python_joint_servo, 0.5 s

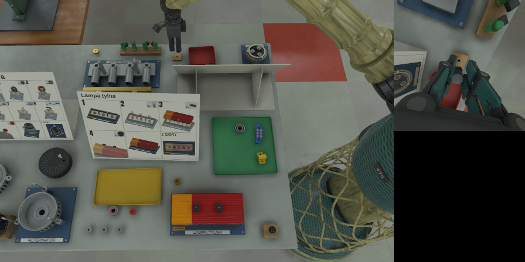R joints 130 31 -37 83 18 -42 -45, 609 -807 92, 1 0 -100, -26 -97 -1, 21. Torso joints 705. Base. Camera 789 74 1146, -12 -39 -91, -95 31 0
arm.servo_j([2.272, 0.549, -0.654, 1.457, 0.317, -0.726, -0.787])
arm.gripper.move(0.021)
torso.move(0.705)
base.move(0.000, 0.000, 0.000)

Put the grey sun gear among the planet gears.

arm.servo_j([2.453, 0.535, -0.760, 1.729, 0.280, -0.590, -0.852])
arm.gripper.move(0.011)
